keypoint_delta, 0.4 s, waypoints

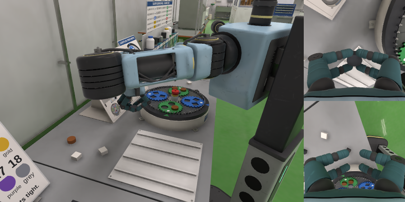R 357 348 1103, 0 100 0, 73 0 -68, 19, tips 19 -17 109, 19 18 109, -19 17 109, -19 -17 109. L -62 414 690, -1 100 0, 91 1 41, 4, tips 19 10 107, 19 -10 107, -19 -11 107, -19 11 107. Base. Camera 503, 1 47 88, 100 -3 0

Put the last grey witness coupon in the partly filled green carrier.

R500500501504500495497500501t500500500i500500499m500500500r500500500 L589487559500500492505500509t500493495i500511491m500511491r500489492 B500500500
